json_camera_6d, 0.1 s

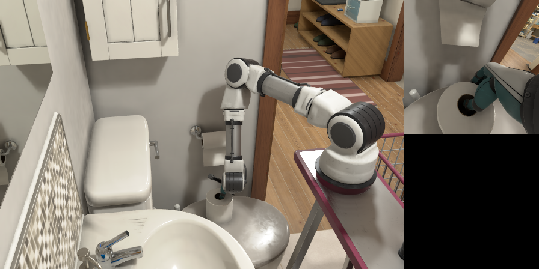R 86 249 1630, -29 71 64, 43 -50 75, 28, tips 15 23 124, 21 66 125, 4 67 125, -13 63 121. Camera 1634, 0 -83 -55
{"arm": {"position": [0.086, 0.249, 1.630], "rotation": [-0.855, -0.495, 0.157, 0.428, -0.500, 0.753], "gripper": 0.028, "thumb": [0.015, 0.023, 0.124], "index": [0.021, 0.066, 0.125], "middle": [0.004, 0.067, 0.125], "ring": [-0.013, 0.063, 0.121]}}

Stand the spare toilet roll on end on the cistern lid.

{"arm": {"position": [0.084, 0.242, 1.624], "rotation": [-0.855, -0.495, 0.157, 0.428, -0.500, 0.753], "gripper": 0.013, "thumb": [0.016, 0.036, 0.121], "index": [0.021, 0.059, 0.123], "middle": [0.004, 0.062, 0.123], "ring": [-0.013, 0.061, 0.121]}}
